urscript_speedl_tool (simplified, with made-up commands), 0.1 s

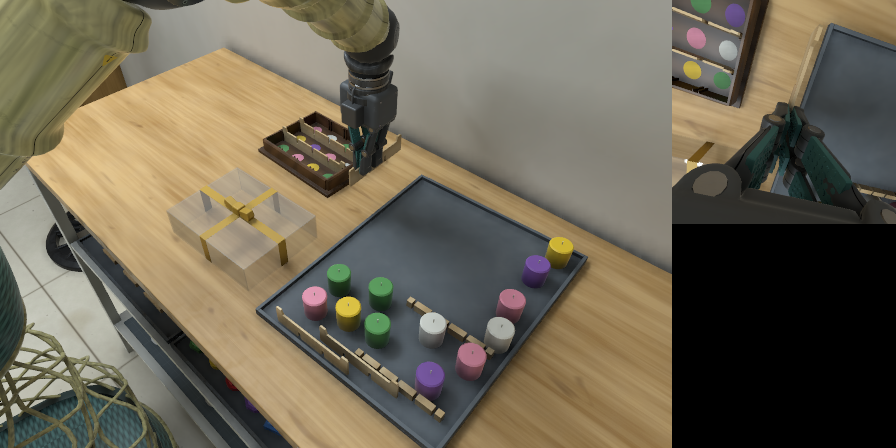R 39 563 748, 0 100 0, 73 0 -68, 2. Base. Camera 675, -2 69 72, 100 3 0

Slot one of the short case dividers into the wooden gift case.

speedl(in_tool([0.037, -0.230, -0.030, -0.02, 0.13, 0.11]), a=5)
rq_move(255)
set_base([0.000, 0.000, 0.00])
